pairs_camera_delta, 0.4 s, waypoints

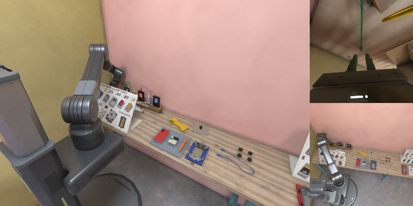R -402 -67 1369, -45 83 32, 34 49 -80, 24. Base. Camera 711, 2 -85 -52

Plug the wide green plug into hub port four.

position x=+1 y=+22 z=+13 rotation rx=-0.5 ry=+1.4 rz=+2.9 | base forward=+0 left=+0 turn_left=+0.0
